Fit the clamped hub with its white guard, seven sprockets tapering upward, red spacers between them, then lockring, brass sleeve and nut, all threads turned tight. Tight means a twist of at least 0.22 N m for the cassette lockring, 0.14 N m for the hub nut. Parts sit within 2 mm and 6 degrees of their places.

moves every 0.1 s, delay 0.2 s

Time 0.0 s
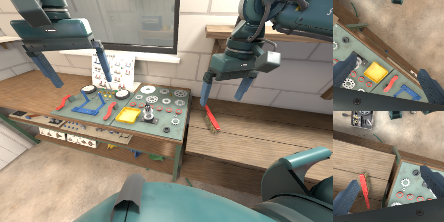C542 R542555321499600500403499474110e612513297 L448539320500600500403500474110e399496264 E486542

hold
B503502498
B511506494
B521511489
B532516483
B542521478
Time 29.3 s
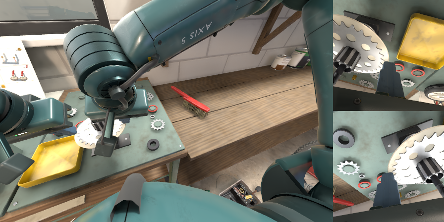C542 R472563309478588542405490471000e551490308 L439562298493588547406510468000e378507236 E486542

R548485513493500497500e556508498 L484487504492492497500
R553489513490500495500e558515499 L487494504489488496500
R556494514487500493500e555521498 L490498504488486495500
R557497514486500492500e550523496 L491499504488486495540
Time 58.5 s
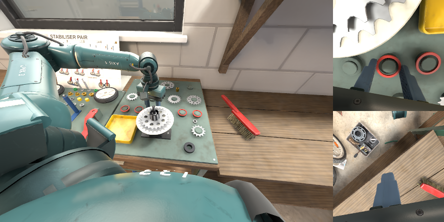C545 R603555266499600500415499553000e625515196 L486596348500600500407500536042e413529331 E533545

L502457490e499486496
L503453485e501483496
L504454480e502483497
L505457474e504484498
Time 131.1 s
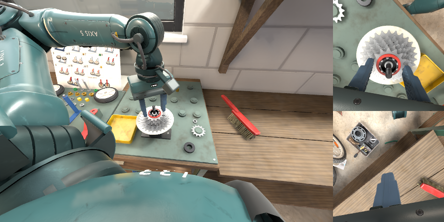C545 R603555266499600500415499553000e625515196 L491569318500600500409500459057e417516330 E533545

L509476500
L521484500
L533494500
L543506500
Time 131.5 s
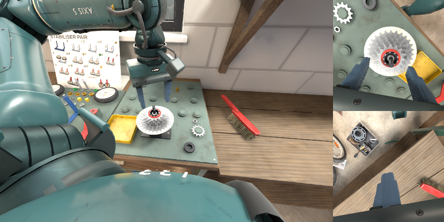C545 R603555266499600500415499553000e625515196 L494559318500600500409500459066e419511328 E533545

L548516500e549485511
L548525500e550491510
L545531500e548499510
L539537500e544506509
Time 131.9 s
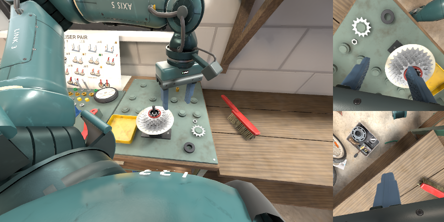C545 R603555267500600500415499553000e625515196 L512563318499600500409499459066e436505333 E533545

L534541501
L527544501
L520543500
L512536500
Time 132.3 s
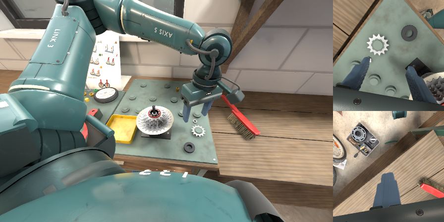C545 R603555266499600500415499553000e625515196 L528578318499600500409499459066e456506337 E533545

L506525501
L502513500
L500504500
hold
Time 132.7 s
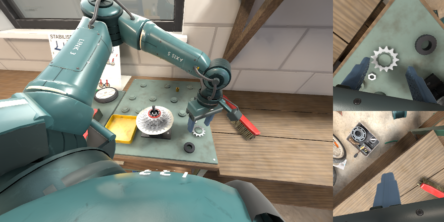C545 R603555266499600500415499553000e625515196 L533591318499600500409499459066e464513339 E533545

hold
L503506502
L506511503e506503501
L504515502e509504500
L502514501
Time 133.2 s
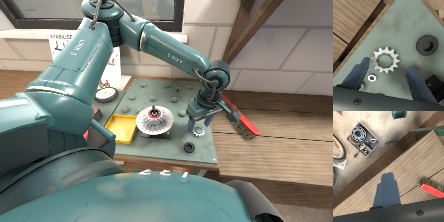C545 R603555267499600500415499553000e625515196 L533593318500600500409500459066e465514340 E533545

L501509500
L500503500
hold
L500500500500500500478
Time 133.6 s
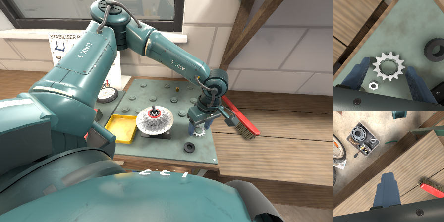C545 R603555266499600500415499553000e625515196 L534598319500600500409500459066e468515340 E533545

hold
L500500500
hold
hold
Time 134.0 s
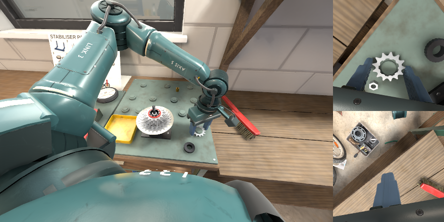C545 R603555266499600500415499553000e625515196 L534598319500600500409500459055e468515340 E533545

hold
L500499500
L500496500
L499492500
L496484500
L492474500
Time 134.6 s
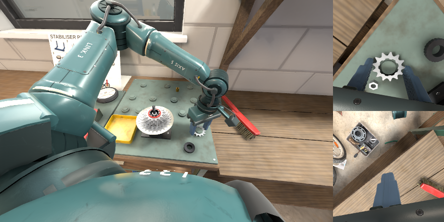C545 R603555266499600500415499553000e625515196 L534597319500600500409500459055e468515340 E533545

L486463500
L478457499500500500500
L472455499e463482492
L467457499e460484490
